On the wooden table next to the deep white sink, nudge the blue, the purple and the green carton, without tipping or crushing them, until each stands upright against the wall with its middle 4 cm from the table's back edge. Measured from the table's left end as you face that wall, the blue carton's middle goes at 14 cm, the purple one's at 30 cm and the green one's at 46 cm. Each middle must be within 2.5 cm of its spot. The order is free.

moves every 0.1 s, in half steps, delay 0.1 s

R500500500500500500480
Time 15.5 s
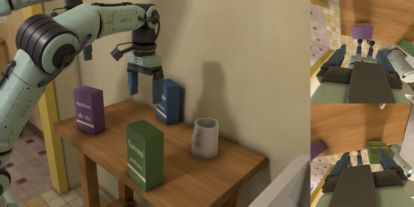C522 R490573442500600500570500428094e447522381 L431553492500600500570500428094e371517453

R504502508503498499500
R508504520506494496500
R514508542512488490500
R522512562520480482500
R527514576525474477500
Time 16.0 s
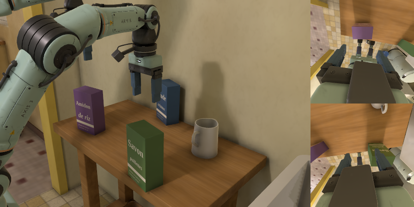C522 R492574447504600505573501432074e447523383 L431553492500600500570500428094e371517453

R529514583529470474500
R527512583531470475500
R525512582532470476500
R526512580534470478500
R525510577536468479500
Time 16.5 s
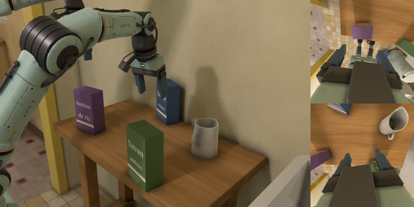C522 R497576462517595527585500448074e448523383 L431553492500600500570500428094e371517453

R524510579537468482500
R521510580539468482500
R522510583538470484500
R524510586537470486500
R522510579534474489500
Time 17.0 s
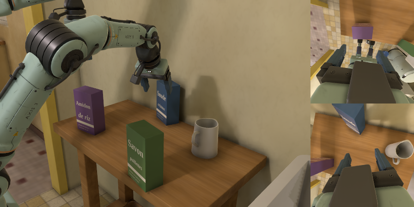C522 R501578478518583552594500467074e451526384 L431553492500600500570500428094e371517453

R520508567529478491500
R515504546519486494500
hold
hold
hold
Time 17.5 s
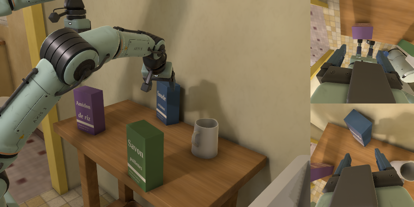C522 R504579487516575564597500476074e455529386 L431553492500600500570500428094e371517453

hold
R500502500
R500508504
R503520510503500499500
R506538519504500500500
R507558528505500498500
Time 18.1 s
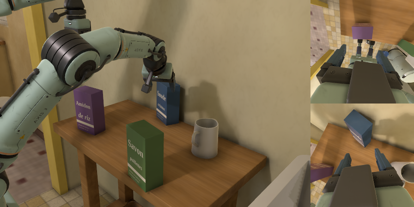C522 R505582488516574565597500476074e456530387 L431553492500600500570500428094e371517453

R509578538507500498500
R510590542510500497500
R512596547510500497500
R512598547511500498500
R512600547511502498500
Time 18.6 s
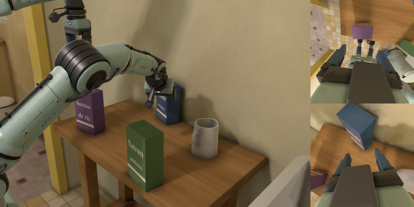C522 R507598496517571569597500476074e461538393 L431553492500600500570500428094e371517453

R512598547511502498500
R511592545510502497500
R511584540508500496500
R508572535507500498500
R508560531
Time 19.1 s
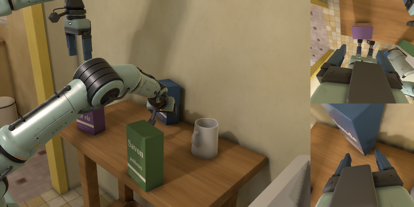C522 R509615505518566573597500476074e466549400 L431553492500600500570500428094e371517453

R506544530504500500500
R505528532
R499516536
R493506542500498500500
R484502554500496500500
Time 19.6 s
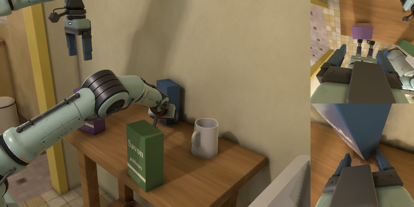C522 R510621510519565574597500476074e467556405 L431553492500600500570500428094e371517453

R473500567
R467500573500496500500
R459500575
R453500574
R448500572
